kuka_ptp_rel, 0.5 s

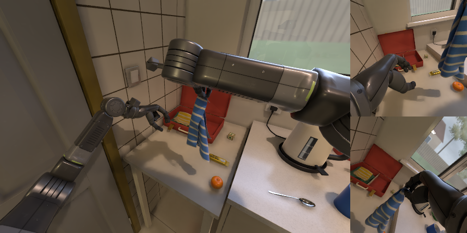R joints 113 2 -84 83 47 -105 88, 546 37 1248, 40 -14 -90, 86 -29 43, 0, tips 17 44 122, 24 56 125, 5 52 123, -10 43 56, -22 42 51. L joints 50 38 -21 91 73 -68 15, 582 199 1078, 8 -57 -82, -94 24 -26, 37, tips 15 -21 124, 23 -73 125, 7 -73 125, -10 -40 66, -22 -39 59. Torso joints 324. Base. Head 14 30. Camera 91 24 1438, 83 21 -52, 24 -97 0

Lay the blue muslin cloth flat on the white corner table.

L: PTP_REL {A1 -6.06, A2 -0.55, A3 3.77, A4 1.57, A5 2.38, A6 2.74, A7 9.23}
L: GRIP(36.3)
